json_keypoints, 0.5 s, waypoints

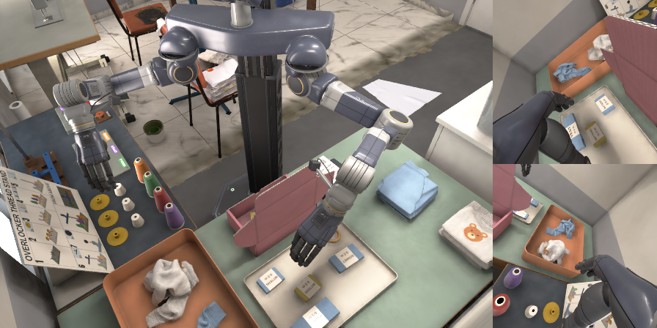R 502 -292 295, 0 0 -100, 82 57 0, 96, tips 15 -12 123, 21 106 124, 4 106 125, -13 107 122, -28 104 102. L 554 306 211, -6 3 -100, -78 62 7, 96, tips 15 14 122, 21 -108 123, 4 -108 124, -12 -109 120, -28 -106 101. Base. Camera 1034 331 1077, -61 -23 -76, -26 96 -8
{"right": {"points": [502.3, -291.5, 414.8, 454.4, -324.9, 295.0, 549.5, -258.5, 294.6], "thumb": [14.9, -12.0, 123.1], "index": [21.1, 105.7, 124.2], "middle": [4.0, 106.4, 125.3], "ring": [-12.5, 106.7, 121.6], "little": [-28.2, 104.4, 102.2]}, "left": {"points": [561.6, 302.2, 330.8, 508.8, 342.1, 215.2, 599.4, 270.2, 207.1], "thumb": [14.6, 14.3, 122.2], "index": [21.0, -107.6, 123.4], "middle": [3.6, -107.9, 124.3], "ring": [-12.5, -108.9, 120.5], "little": [-28.1, -106.1, 101.1]}, "base": [0.0, 0.0, 0.000]}

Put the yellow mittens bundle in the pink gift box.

{"right": {"points": [502.4, -291.6, 414.6, 454.5, -325.0, 294.8, 549.6, -258.7, 294.4], "index": [21.1, 105.6, 124.3], "ring": [-12.6, 106.7, 121.6]}, "left": {"points": [596.6, 314.8, 199.7, 548.0, 346.5, 79.7, 645.5, 283.6, 79.7], "thumb": [14.6, 13.6, 122.3], "index": [21.0, -107.5, 123.4], "ring": [-12.5, -108.6, 120.4], "little": [-28.5, -106.4, 101.3]}, "base": [-0.2, 0.0, 0.000]}
